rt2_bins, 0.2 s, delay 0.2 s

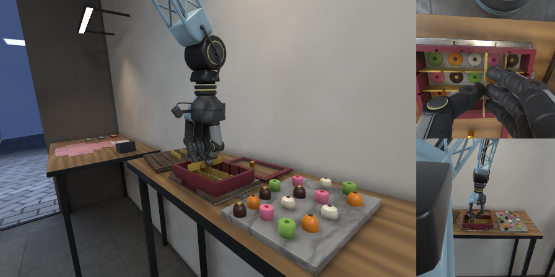R 601 -259 72, 1 8 -100, 12 99 8, 0, tips 0 -13 175, 30 9 178, 0 9 178, -30 10 177. Camera 221 -690 232, 66 73 -18, 73 -68 -6

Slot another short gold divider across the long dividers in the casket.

0 128 128 125 128 128 128 255 128 128 128 128 128 128 128 128 128 128 128 128
